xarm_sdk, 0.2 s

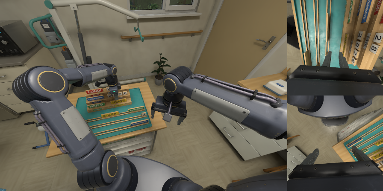R 308 -10 1025, 0 0 -100, 0 100 0, 110. L 467 344 906, 0 0 -100, 86 51 0, 24. Base. Camera 49 23 1433, 66 19 -72, 27 -96 0
right.set_servo_cartesian([308.3, -10.3, 1025.2, -179.9, -0.2, -180.0])
right.set_gripper_position(850)
left.set_servo_cartesian([466.7, 343.9, 906.4, 179.7, 0.0, 120.4])
left.set_gripper_position(183)
base.move(0.0, 0.0, 0.0)

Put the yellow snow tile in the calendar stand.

right.set_servo_cartesian([308.4, -10.3, 1025.1, -180.0, -0.1, -180.0])
left.set_servo_cartesian([438.0, 327.2, 914.3, 179.9, 0.0, 120.4])
left.set_gripper_position(493)
